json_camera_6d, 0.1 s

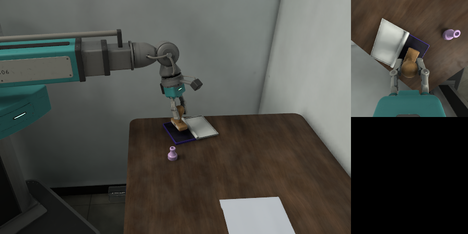R 16 -11 980, 23 90 37, -60 43 -68, 29. Camera 610, 2 -83 -55
{"arm": {"position": [0.016, -0.011, 0.980], "rotation": [0.769, 0.071, -0.635, -0.598, 0.431, -0.676], "gripper": 0.029}}

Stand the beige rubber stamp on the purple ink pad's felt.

{"arm": {"position": [0.016, 0.006, 0.991], "rotation": [0.769, 0.071, -0.635, -0.598, 0.430, -0.676], "gripper": 0.019}}
